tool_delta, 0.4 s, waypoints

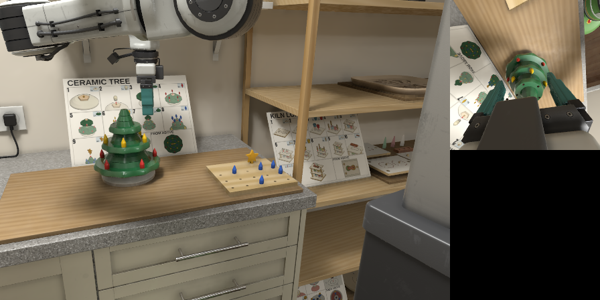R -212 226 990, 0 100 0, 17 0 -98, 90. Base. Camera 450, 1 34 94, 100 -2 0

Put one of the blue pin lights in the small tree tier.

R600505533499500495447 B500500500
